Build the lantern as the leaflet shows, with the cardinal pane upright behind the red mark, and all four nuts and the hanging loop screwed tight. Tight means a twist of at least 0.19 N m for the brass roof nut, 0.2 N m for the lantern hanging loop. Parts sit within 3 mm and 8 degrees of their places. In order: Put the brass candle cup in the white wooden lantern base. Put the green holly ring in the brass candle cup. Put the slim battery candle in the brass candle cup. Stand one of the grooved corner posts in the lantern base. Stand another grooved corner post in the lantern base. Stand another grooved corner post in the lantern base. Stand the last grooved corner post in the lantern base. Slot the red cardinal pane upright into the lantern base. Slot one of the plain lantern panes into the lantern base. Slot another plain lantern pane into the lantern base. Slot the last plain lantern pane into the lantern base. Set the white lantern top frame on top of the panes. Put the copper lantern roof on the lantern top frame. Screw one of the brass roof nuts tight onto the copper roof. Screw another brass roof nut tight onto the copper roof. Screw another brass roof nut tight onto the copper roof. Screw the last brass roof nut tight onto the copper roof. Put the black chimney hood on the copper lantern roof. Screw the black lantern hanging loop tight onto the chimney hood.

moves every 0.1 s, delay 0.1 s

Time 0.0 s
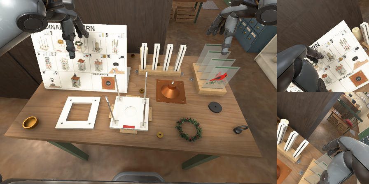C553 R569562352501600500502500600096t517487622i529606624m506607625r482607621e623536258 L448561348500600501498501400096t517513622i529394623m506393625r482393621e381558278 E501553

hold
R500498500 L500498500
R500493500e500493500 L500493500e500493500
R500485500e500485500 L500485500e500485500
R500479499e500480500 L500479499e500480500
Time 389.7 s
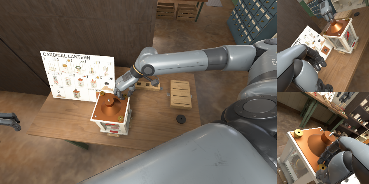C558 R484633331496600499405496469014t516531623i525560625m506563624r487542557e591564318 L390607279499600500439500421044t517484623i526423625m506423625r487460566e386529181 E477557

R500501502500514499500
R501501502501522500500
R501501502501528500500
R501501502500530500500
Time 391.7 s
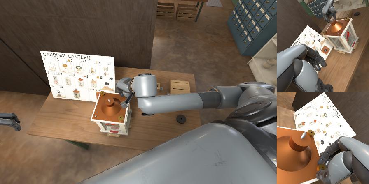C558 R484633331497600503436496577013t515531623i525559625m506563625r486543556e592590303 L390607279499600500439500421044t517484623i526423625m506423625r487460566e387529181 E477557

R503501503500504499500
R504501503500508499500e496504500
R504501502500510499500e494506500
R504501502500510499500
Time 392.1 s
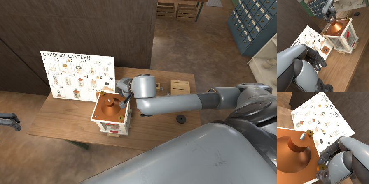C558 R484634331498600503441496581013t515531623i525559625m506563625r486543556e590592302 L390607279499600500439500421044t517484623i526423625m506423625r487460566e387529181 E477557

R503501502500510499500
R504501503500509499500
R504501503500506499500t511538481i498481491m500479489
hold
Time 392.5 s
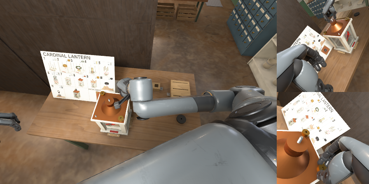C558 R484634331498600503452496588013t514531623i525559625m506563624r486543556e587595302 L390607279499600500439500421044t517484623i526423625m506423625r487460566e387529181 E477557

hold
R504501503500504499500
R504501504500507499500
R504501504500510499500
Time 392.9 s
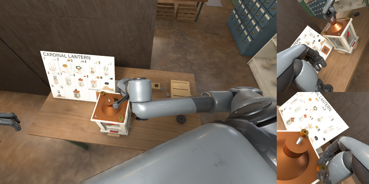C558 R484634331498600504455496589013t514531623i525559624m506563624r486543556e586597301 L390607279499600500439500421044t517484623i526423625m506423625r487460566e387529181 E477557

R504501504500511499500
R504501503500510499500
R504501503500509499500t513538481
hold
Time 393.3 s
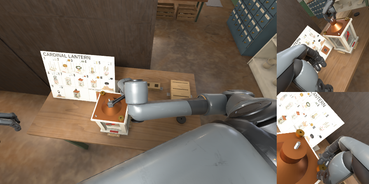C558 R484634331499600504468496595013t513531623i525558624m506563624r486543556e582600301 L390607279499600500439500421044t517484623i526423625m506423625r487460566e387529181 E477557

hold
R504500503500499499500t510530488i499486494m500484492
R504498503500495499500t503511497i500495498m500494498
R504496503500482499500t499500500i500501500m500501500
